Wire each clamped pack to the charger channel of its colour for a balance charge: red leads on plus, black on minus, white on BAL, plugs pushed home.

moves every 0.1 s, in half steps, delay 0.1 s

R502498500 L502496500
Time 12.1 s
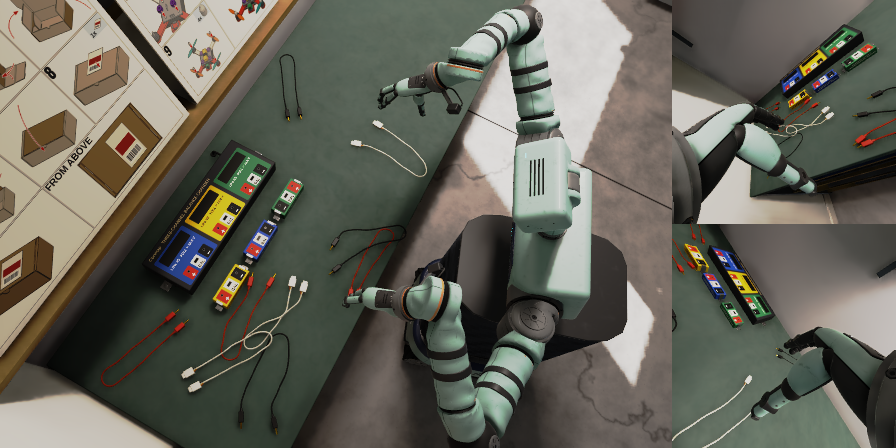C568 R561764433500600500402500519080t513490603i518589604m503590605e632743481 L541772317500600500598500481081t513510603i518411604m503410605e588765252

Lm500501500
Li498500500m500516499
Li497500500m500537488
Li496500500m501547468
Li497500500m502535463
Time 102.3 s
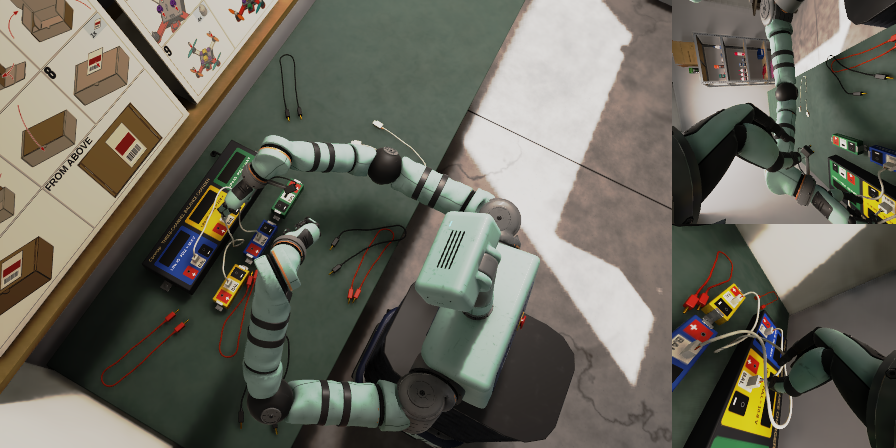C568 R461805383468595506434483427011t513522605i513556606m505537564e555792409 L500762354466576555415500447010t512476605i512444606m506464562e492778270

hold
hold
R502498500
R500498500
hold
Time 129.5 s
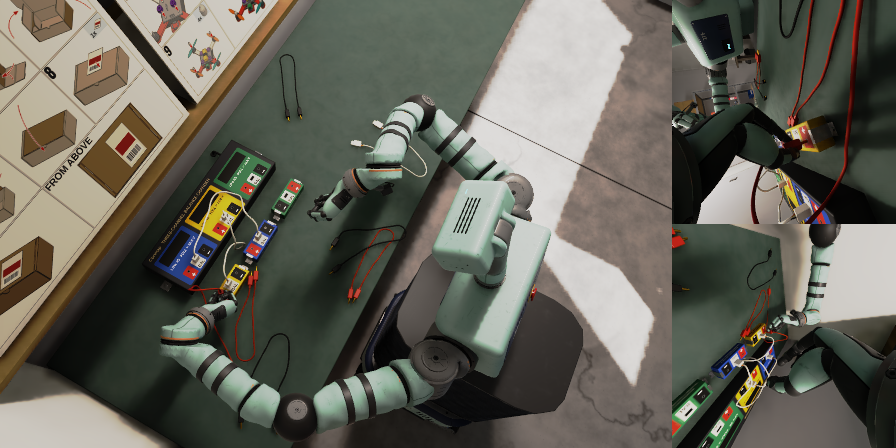C568 R511782376444577530453500412010t512523605i513556606m506536562e575779441 L457821333480568571403493478002t513471604i513451605m506462553e505780262

L502506500
L502508502
L500508502
L500510500
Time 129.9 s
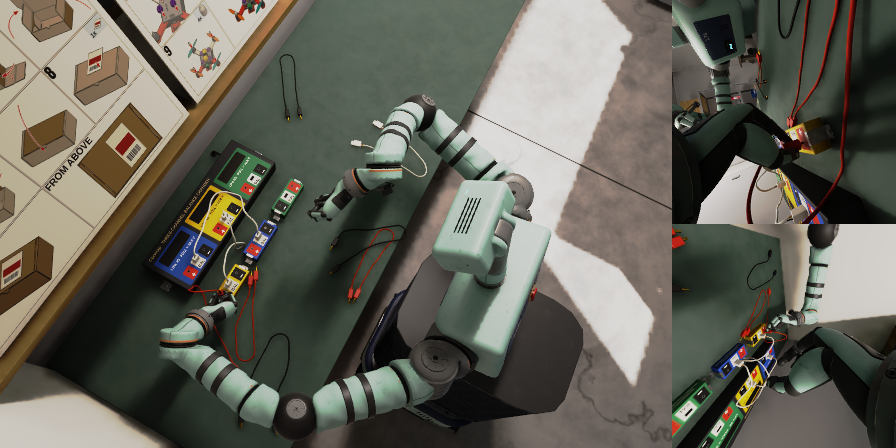C568 R511782376444577530453500412010t512523605i513556606m506536562e575779440 L457822333481567571403495478002t513471604i513451605m506462553e504781263

L500512500
hold
hold
hold
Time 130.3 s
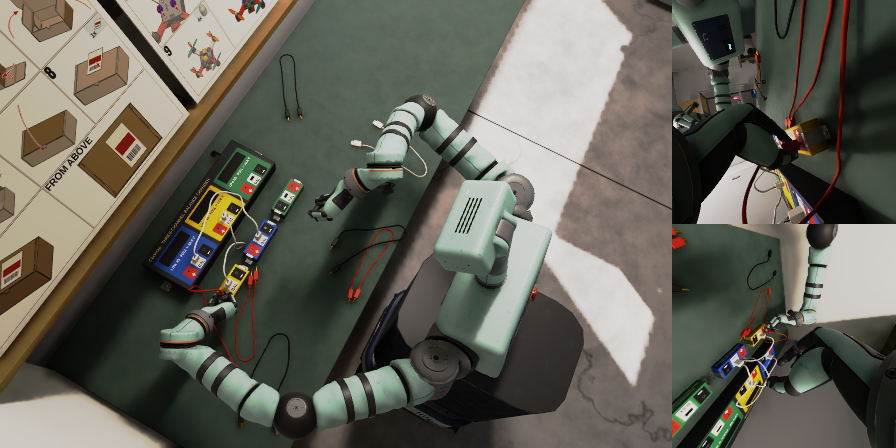C568 R511782376443577530453500412010t512523605i513556606m506536562e575779441 L457823333481567572402495478002t511471604i513451605m506462553e504781263

L502500502496500500500t504488496i503514495
L502498502492498500500t504486495i503516494
L500502502494496498500
L500508500498494494500
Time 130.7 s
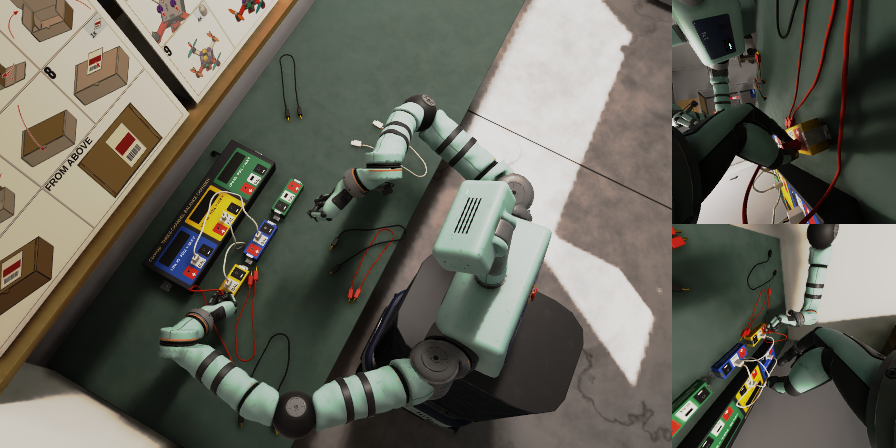C568 R511782376444577530453500412010t512523605i513556606m506536562e575779440 L457823333481569570403495478001t513470604i514451606m506462553e504781263

L498512500500494494500
L496516500502494494500
L496518500502494494500
L496518500500494494500
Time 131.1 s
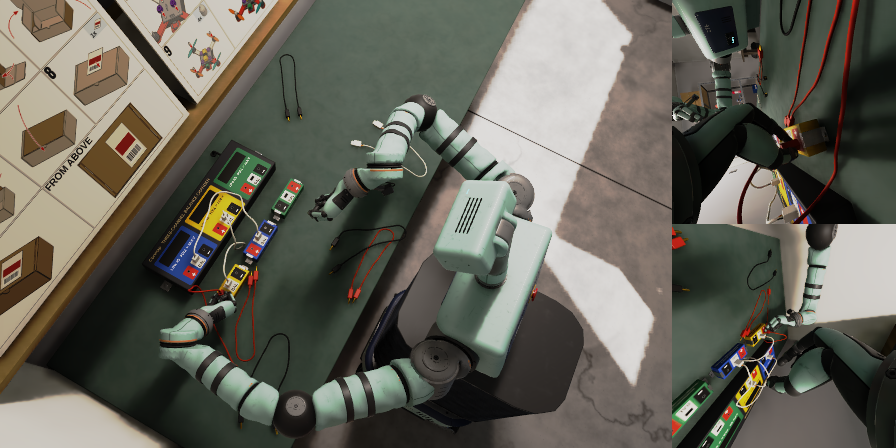C568 R511782376443577530453500412010t512523605i513556606m506536562e575779441 L457824333481569570403499474001t512470603i514451606m506462553e504782264

L496518502498494496500t503487496
L496516502
hold
hold
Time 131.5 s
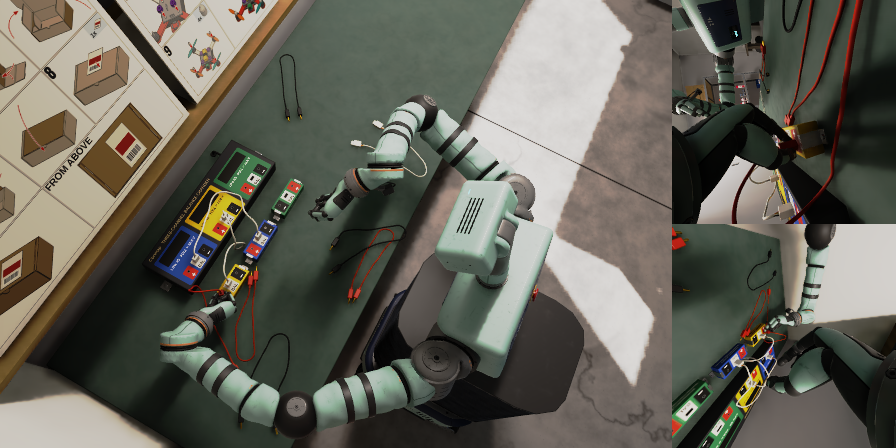C568 R512782376443577530453500412010t512523605i513556606m506536562e575780440 L457825333481569569404503471000t509468603i514450606m506462553e504783263

L500506500500500500500t504491497i502513495
L504500500t501497499i500505499
L504500502t500501500i500499500
L504498500t500501500i500499500
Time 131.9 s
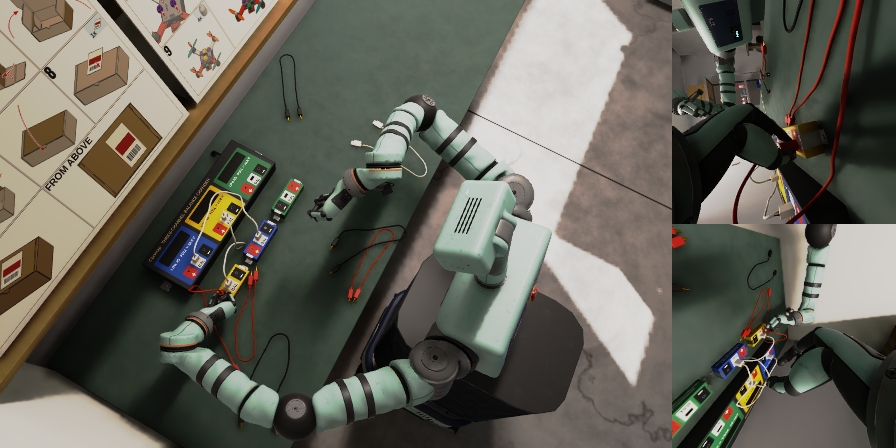C568 R511782376444577530453500412010t512523605i513556606m506536562e575780440 L457825333481569570404503471002t509470603i513449606m506462553e504782262

L506492494t500502500i500499500
L508482488t500502500i500498500
L510472480t500502500
L511464476
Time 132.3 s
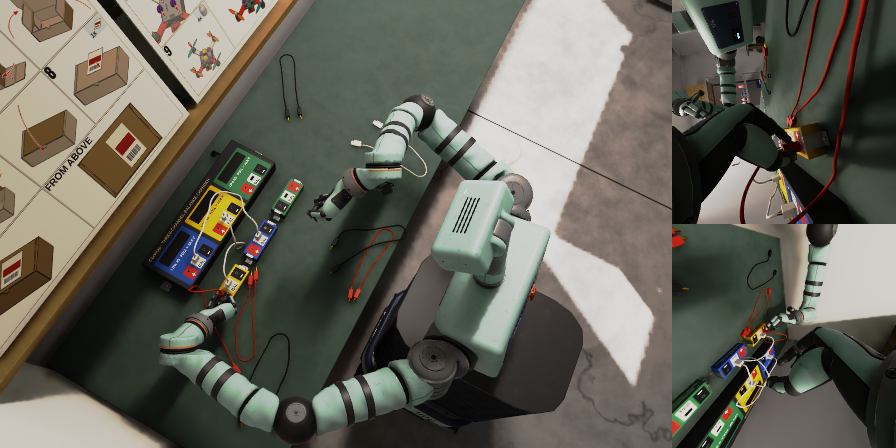C568 R511782376444577530453500412010t512523605i513556606m506536562e575779441 L457823331481569569404503471005t509472603i513447606m506462553e505781261

L511456474t502501500i500499499m500500502
L511454476t503502501m500501506
L508468486m500501504
Lt502502501i499500500m500501506
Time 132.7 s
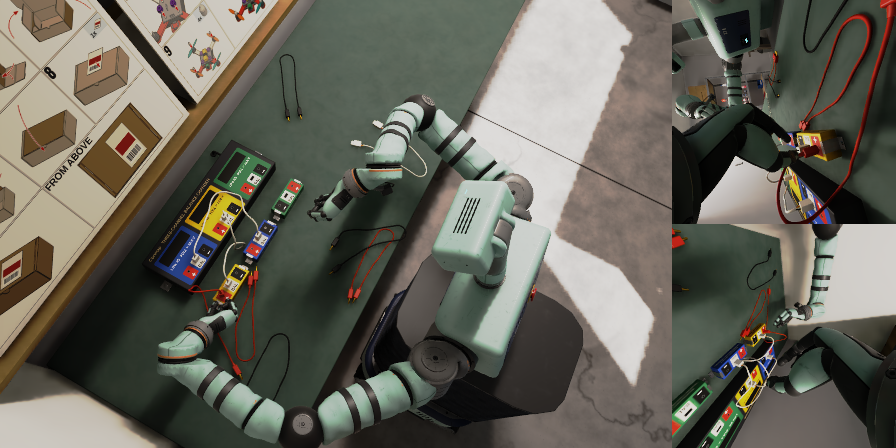C568 R511782376444577530453500412010t512523605i513556606m506536562e575779441 L459814326480569569405503470007t511473604i513446605m506463556e508777256

hold
Li500501500m500500504
hold
hold
L514490502492502500500
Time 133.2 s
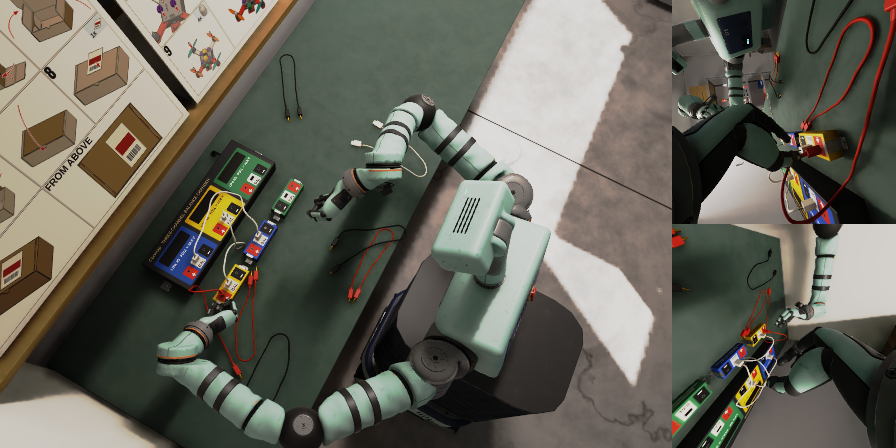C568 R511782376444577530453500412010t512523605i513556606m506536562e575779441 L459814326481569569404503471008t512475605i513446605m506464562e508777256

L526482503482506498500
L536478505474510497500
L542474507470512495500
L542472507468512495500
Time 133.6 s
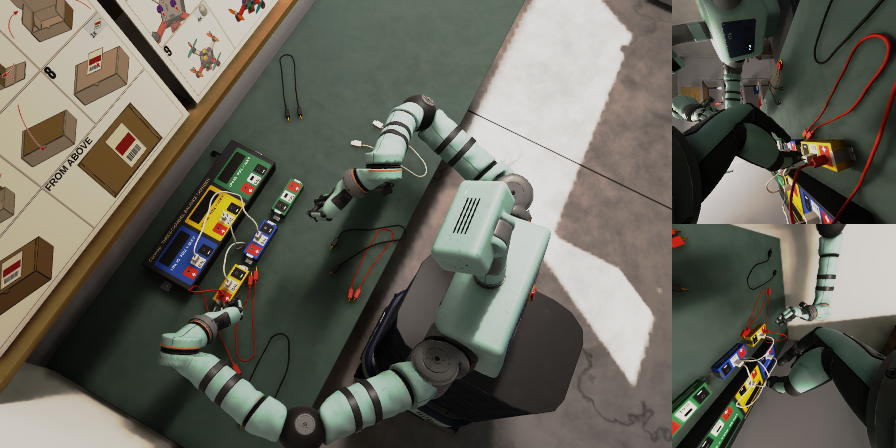C568 R511782376444577531453500412010t512523605i513556606m506536562e575779441 L465810326486579559403500476008t512475605i513446605m506464562e508772257

L542474507468512495500
L544472507468512495500
L544472507466512497500
L544472509466512497500
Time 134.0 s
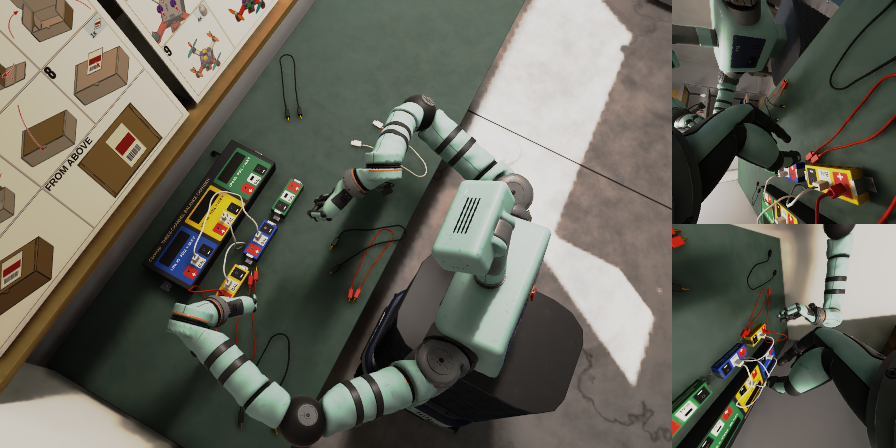C568 R511782376444577530453500412010t512523605i513556606m506536562e575779440 L474805326493592539401499485008t512475605i513446605m506464562e508766262

L542474509468512495500
L538478507472510495500
L532482505476508495500
L526484505482506498500
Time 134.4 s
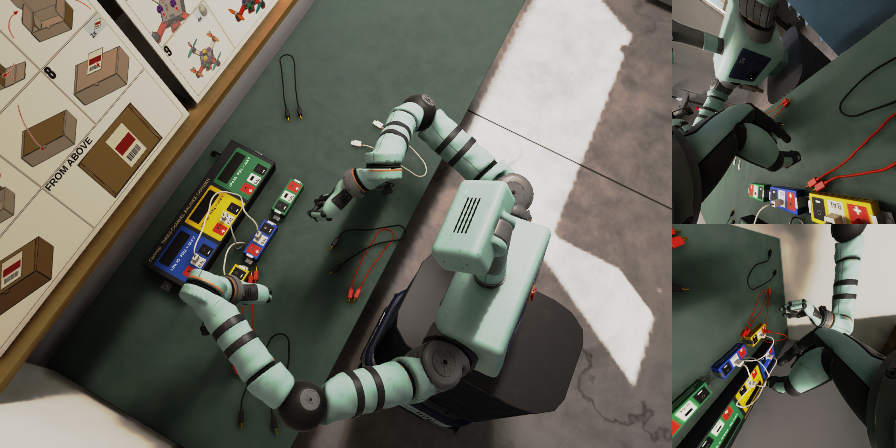C568 R511782376444577530453500412010t512523605i513556606m506536562e575779440 L482801327498599517400499493008t512475605i513446605m506464562e508761268

L520488504488506498500
L512492502492504498500
L506496500
hold
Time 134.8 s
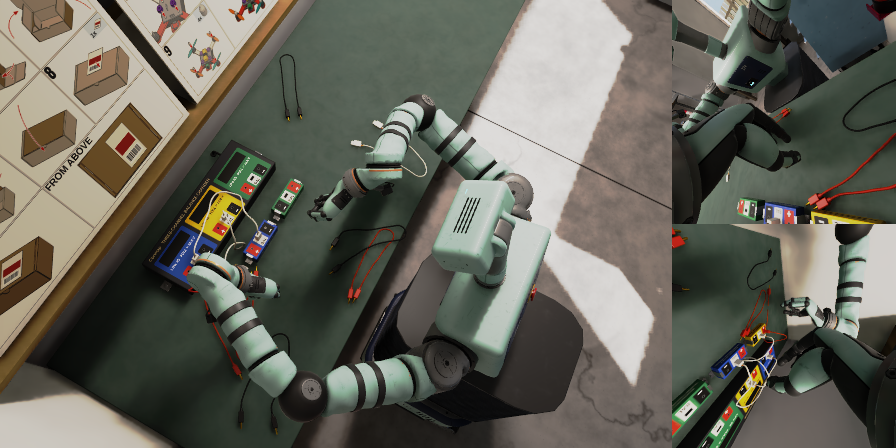C568 R511782376444577530453500412010t512523605i513556606m506536562e575779440 L485799328500600509400500497008t512475605i513446605m506464562e508759271

hold
hold
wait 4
R502498500 L504500500
R502500500 Le498496510
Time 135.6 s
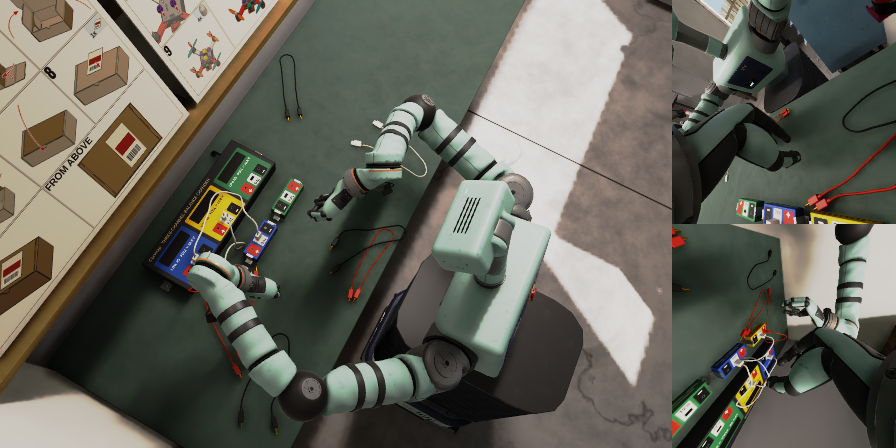C568 R511782376444577530453500412010t512523605i513556606m506536562e575779440 L485799327500600509400500497008t512475605i513446605m506464562e508759271

Re504504500 Le500490510
Re508500500 L504498500e500488510
Re512498500 Le500486510
Re514496498 Le502484512
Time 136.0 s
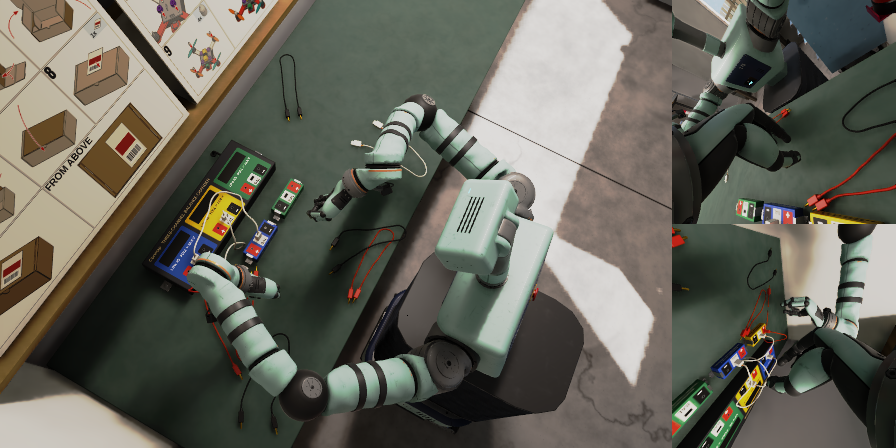C568 R511782376443577530453500412010t512523605i513556606m506536562e577778440 L485800327500600509400500497008t512475605i513446605m506464562e509756271

R502502500e516496498 L502500502e502482514
Re518494498 Le502480514
R502500502e520490496 Le504478514
Re520488496 Le504478514
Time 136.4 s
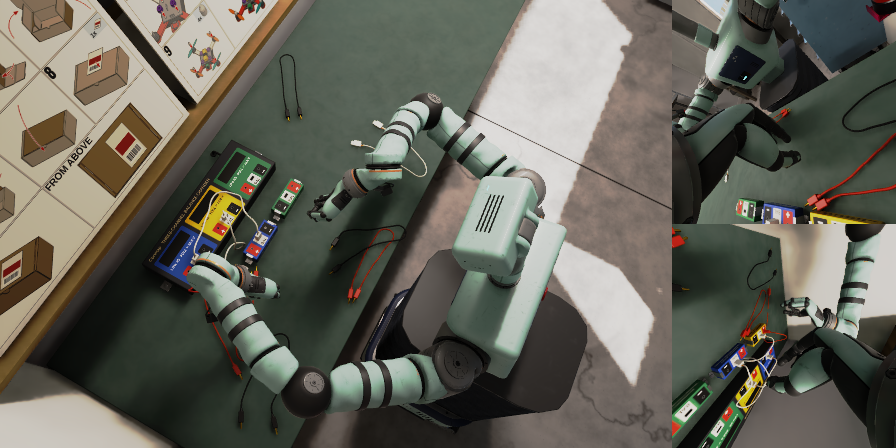C568 R511782376443577530453500412010t512523605i513556606m506536562e581775440 L485800328500600509400500497008t512475605i513446605m506464562e510751272

Re520490494 Le504480514
Re520490494 Le506480516
R502498500e520486494 L504498500e506478516
Re518488492 L504498500e506482516
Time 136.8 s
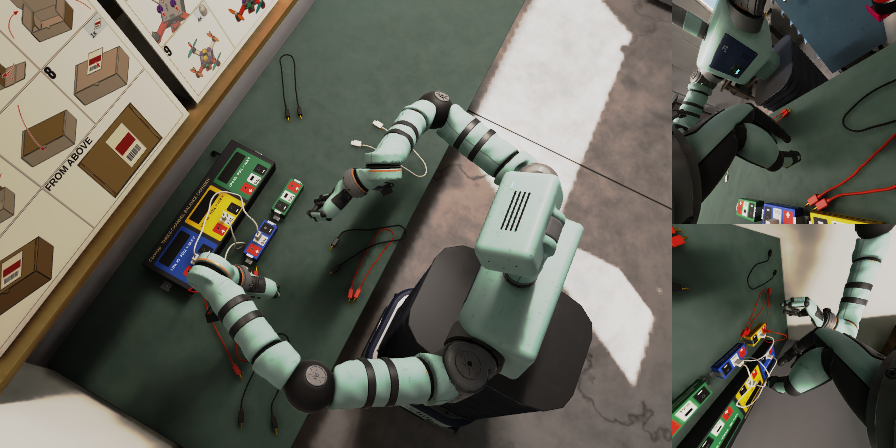C568 R511782376444577531453500412010t512523605i513556606m506536562e585772439 L485800328500600509400500497008t512475605i513446605m506464562e511746275

Re518488492 Le506482516
R502496500e518486492 Le506484516
Re518486492 L504496500e506486516
Re516486492 Le506486516
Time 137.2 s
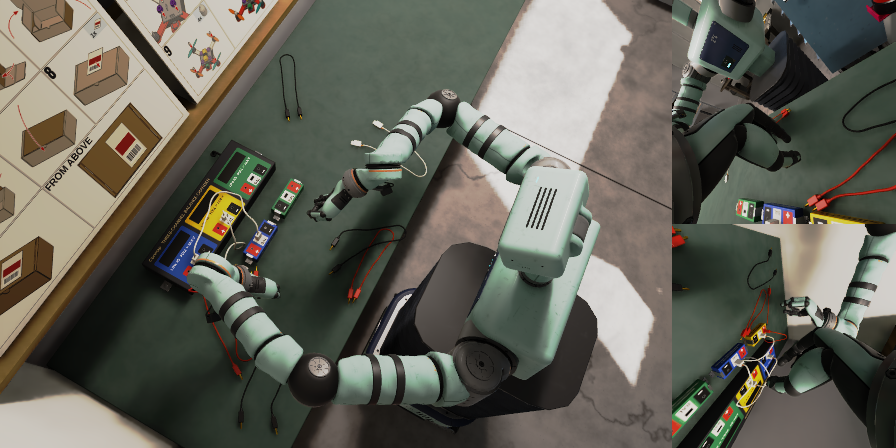C568 R511782376444577530453500412010t512523605i513556606m506536562e589768437 L485800328500600509400500497008t512475605i513446605m506464562e513741277

Re514490494 Le506490516
Re510492494 Le504494514
R504496500
R504494500e504496498 L502494500e502496508
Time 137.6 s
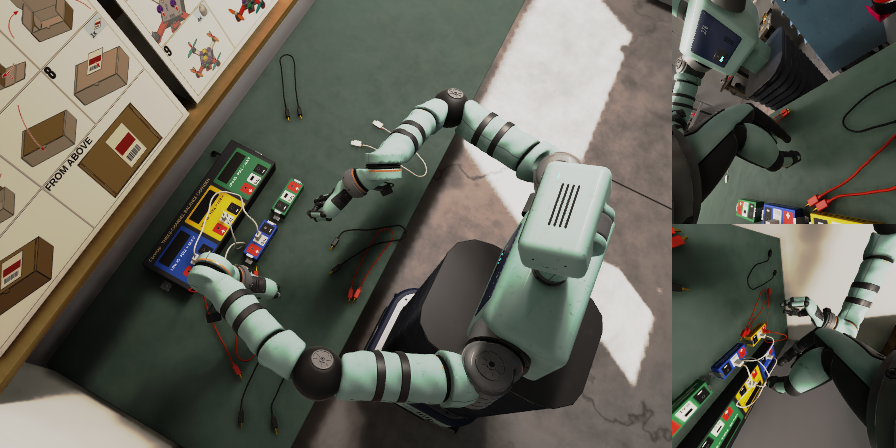C568 R511782376444577530452500412010t512523605i513556606m506536562e592766436 L485800328500600509400500497008t512475605i513446605m506464562e514739279

Re504496498 Le502496508
R502494500 L504492500
hold
hold
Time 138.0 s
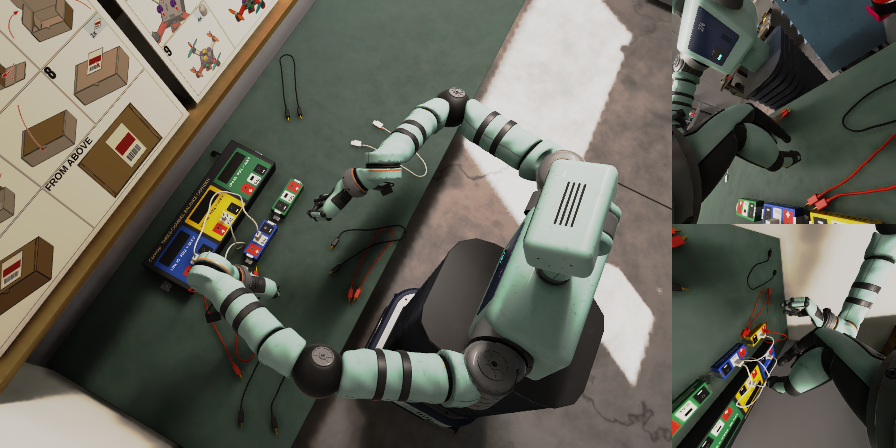C568 R511782376444577530453500412010t512523605i513556606m506536562e592765436 L485800328500600509400500497008t512475605i513446605m506464562e514738279

hold
hold
B501500496
B503500483
B506501466
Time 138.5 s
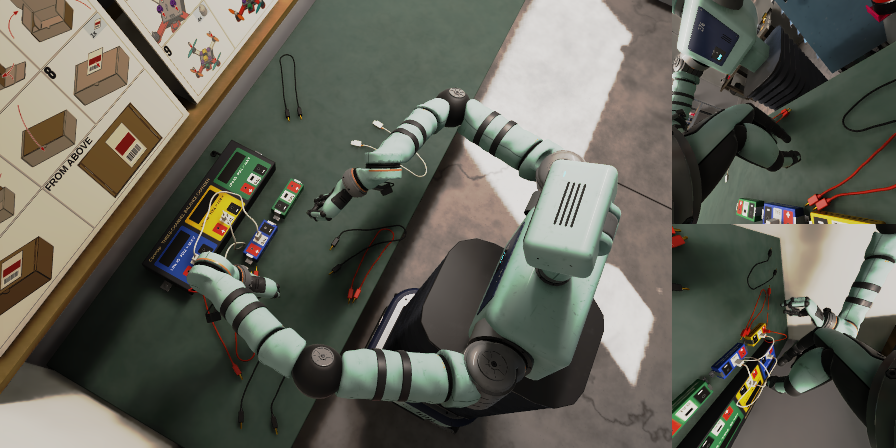C568 R511782377444577531452500413010t512523605i513556606m506536562e594765437 L485799329500600509400500498008t512475605i513446605m506464562e512738282

B509501451
B511501443
B511501443
B510501450
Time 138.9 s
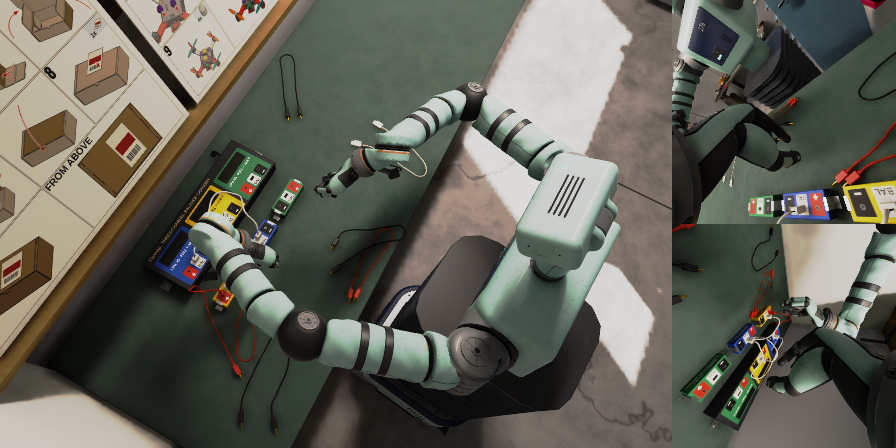C568 R516782394449577538441500420010t512523605i513556606m506536562e605765442 L483800350501600509401500511008t512475605i513446605m506464562e505739298

L506494496 B507500463
B503500481
hold
hold
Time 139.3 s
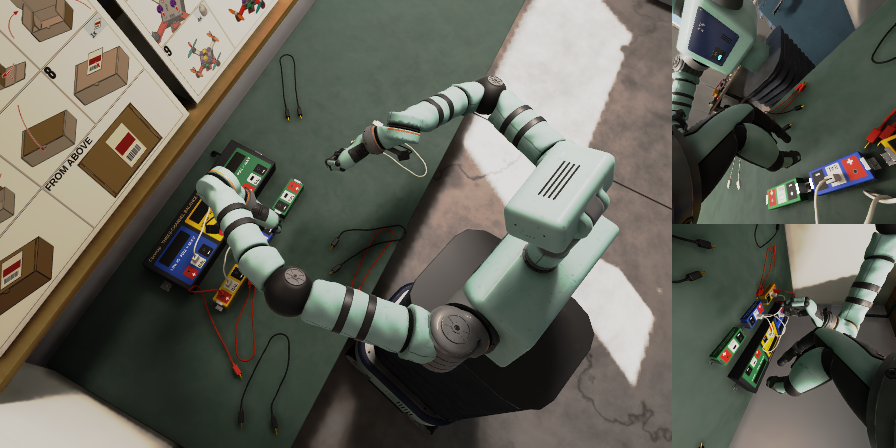C568 R522782408453577544432500427010t512523605i513556606m506536562e616765445 L485799368502600508403500522008t512475605i513446605m506464562e500738313

hold
hold
hold
hold
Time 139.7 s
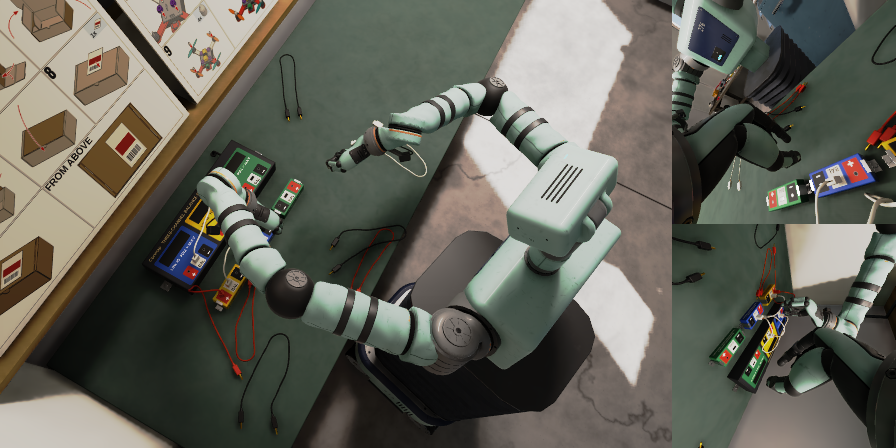C568 R522782407453577544432500427010t512523605i513556606m506536562e616765445 L485799367502600508402500522008t512475605i513446605m506464562e500738314

hold
hold
L497492472496492502500t500504500i500496500
L489488448490484502500
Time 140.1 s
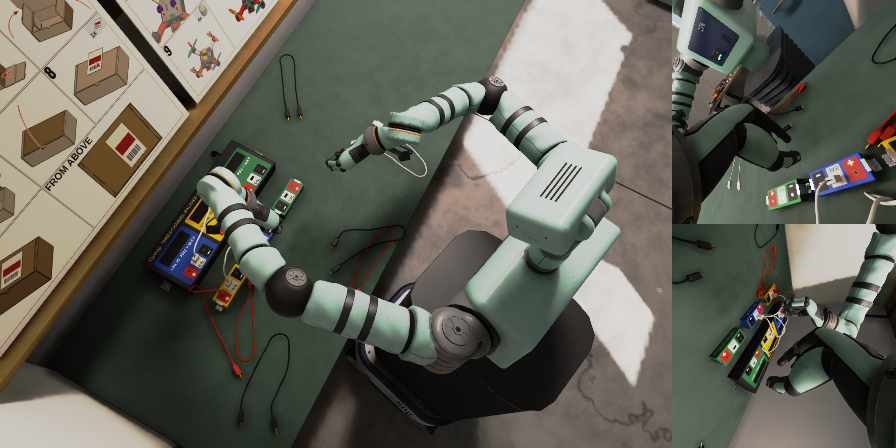C568 R522782408453577544432500427010t512523605i513556606m506536562e616765445 L484799367502600508402500521008t512475605i513446605m506464562e500738311

L484488430486476502500i500497500
L478488417484472502500
L478490413484470500500
L478494413482470500500
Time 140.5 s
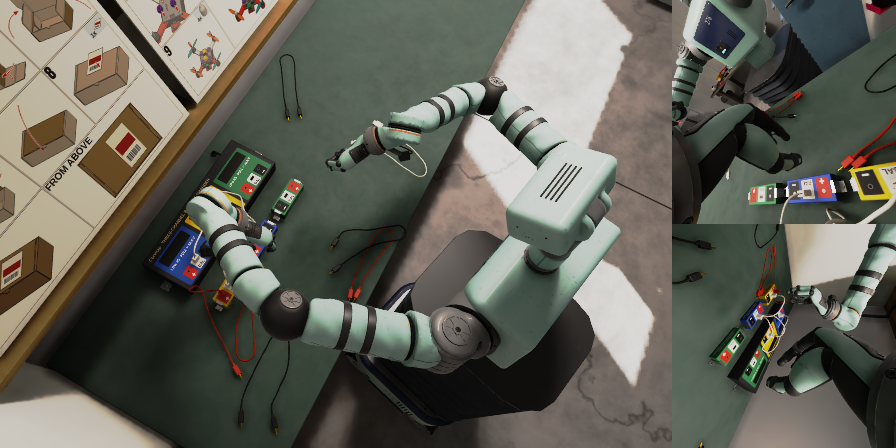C568 R522782407453577544432500427010t512523605i513556606m506536562e616765445 L479797350500600498400500502013t512479605i513442605m506463562e499735297

L478498415482470500500
L478502415482468498500
L478508415482468496500
L476512415482470496500
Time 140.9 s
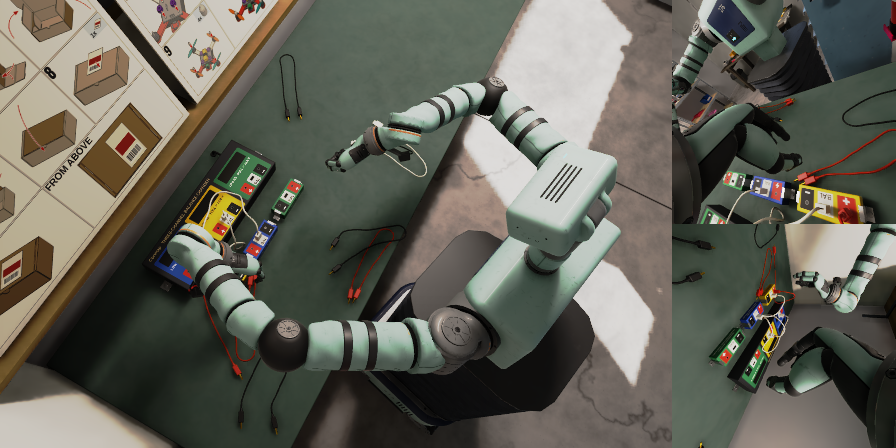C568 R522782407453577544432500427010t512523605i513556606m506536562e616765445 L474798330504599485403500478013t512479605i513442605m506463562e499735286

L476520413482470496500
L478528413482470494500
L480538415484472494500
L482548422486474494500
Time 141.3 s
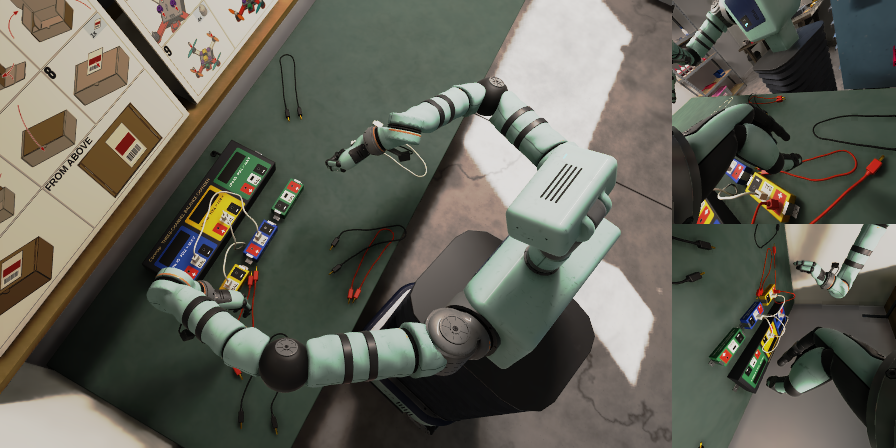C568 R522782407453577544432500427010t512523605i513556606m506536562e616765445 L468804311514596474411501455013t512479605i513442605m506463562e499740280

L486552436488480496500
L491550452492486498500
L497542468
L500532480498498500500
